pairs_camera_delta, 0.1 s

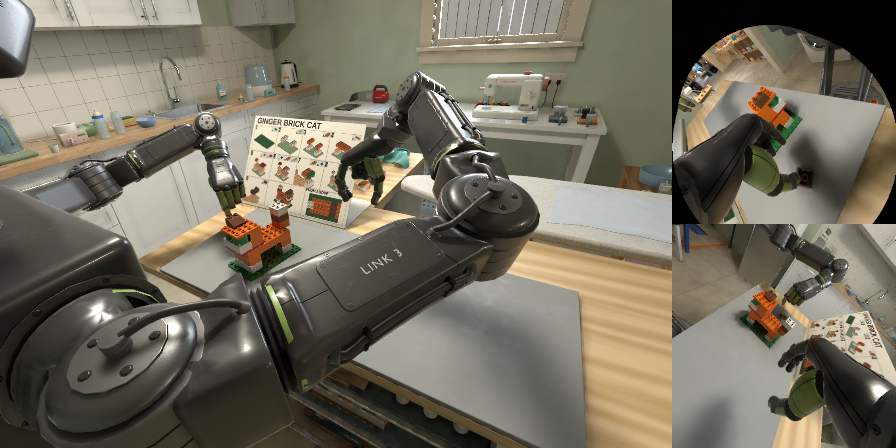R 51 -57 672, 5 86 51, -87 -21 44, 46, tips 15 16 124, 24 77 126, 6 77 125, -10 40 66, -22 39 59. L -289 -32 855, 5 87 50, -47 -42 78, 31, tips 15 -15 125, 15 -78 125, 6 -44 75, -10 -40 66, -21 -39 60. Base. Camera 490, -6 -86 -51

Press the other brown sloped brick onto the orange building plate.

R: position x=+0 y=+0 z=+0 thumb thumb_x=+0 thumb_y=-1 thumb_z=-1 index index_x=+0 index_y=+0 index_z=+0 middle middle_x=+0 middle_y=+0 middle_z=+0 ring ring_x=+0 ring_y=+0 ring_z=-1 little little_x=+0 little_y=+0 little_z=+0 | L: position x=+5 y=+3 z=+8 rotation rx=+0.4 ry=+7.8 rz=+4.5 grip=+1 thumb thumb_x=+0 thumb_y=+0 thumb_z=+0 index index_x=+0 index_y=-1 index_z=+0 middle middle_x=+0 middle_y=+0 middle_z=+0 ring ring_x=+0 ring_y=+0 ring_z=+0 little little_x=+1 little_y=+0 little_z=-1 | base forward=+0 left=+0 turn_left=+0.0
